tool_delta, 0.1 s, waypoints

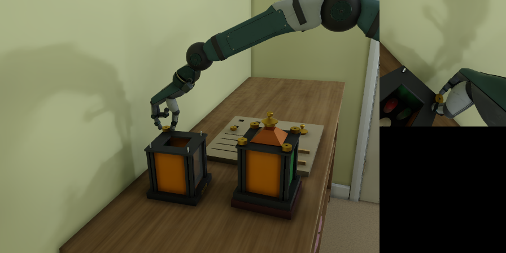R -95 398 970, 0 100 0, -94 0 35, 14, tips 16 26 125, 15 66 126, 7 44 70. Base. Camera 1353, -2 38 92, 100 6 0

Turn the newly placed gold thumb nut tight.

R500500500500500500496t484504500i515496500m500500499 B500500500
